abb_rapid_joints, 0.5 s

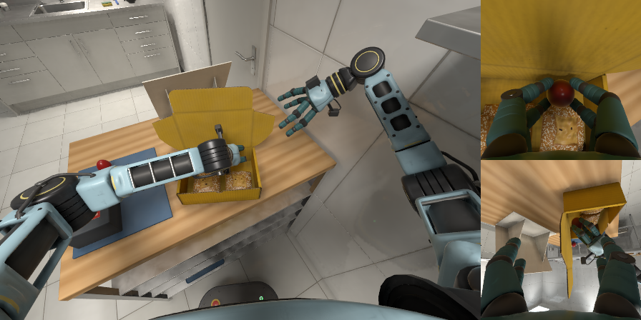R joints 51 41 -28 81 95 -89 -143, 567 -195 1122, 14 73 -67, -98 21 2, 112, tips 19 -66 131, 19 66 131, -19 66 131, -19 -66 131. L joints 62 22 -82 103 -151 75 -5, 531 -19 986, 61 -17 -77, -2 -98 20, 22, tips 19 20 130, 19 -18 130, -19 -23 131, -19 21 130. Torso joints 787. Base. Head -6 52. Camera 130 -10 1480, 61 -6 -79, -11 -99 0
T_ROB_R: MoveAbsJ [51.3,41.1,-27.7,80.8,94.8,-89.1,-143.0], vmax, fine, tool0;
T_ROB_R: g_MoveTo 111.7;
T_ROB_R: Set_thumb [18.8,-66.2,130.7];
T_ROB_R: Set_index [18.6,66.3,131.1];
T_ROB_R: Set_middle [-18.6,66.2,131.2];
T_ROB_R: Set_ring [-18.6,-66.0,130.8];
T_ROB_L: MoveAbsJ [62.1,22.2,-81.8,102.8,-151.3,74.9,-5.2], vmax, fine, tool0;
T_ROB_L: g_MoveTo 21.8;
T_ROB_L: Set_thumb [18.8,19.8,130.0];
T_ROB_L: Set_index [18.6,-18.2,129.8];
T_ROB_L: Set_middle [-18.6,-22.9,130.9];
T_ROB_L: Set_ring [-18.6,21.0,130.5];
Set_torso [787.0];
Set_base [0.0,0.0,0.0];
Set_head [-6.1,52.0];

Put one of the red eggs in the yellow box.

T_ROB_R: MoveAbsJ [51.3,41.1,-27.7,80.7,94.9,-89.1,-143.0], vmax, fine, tool0;
T_ROB_R: Set_thumb [18.7,-66.0,131.3];
T_ROB_R: Set_index [18.6,66.7,131.7];
T_ROB_R: Set_middle [-18.6,66.3,131.2];
T_ROB_R: Set_ring [-18.6,-66.2,131.5];
T_ROB_L: MoveAbsJ [58.5,21.0,-84.5,97.0,-155.8,68.5,-4.4], vmax, fine, tool0;
T_ROB_L: g_MoveTo 6.8;
T_ROB_L: Set_thumb [18.4,14.4,128.5];
T_ROB_L: Set_index [18.6,-10.6,127.1];
T_ROB_L: Set_middle [-18.6,-9.2,127.0];
T_ROB_L: Set_ring [-18.6,9.3,126.7];
Set_base [0.0,-0.1,0.0];
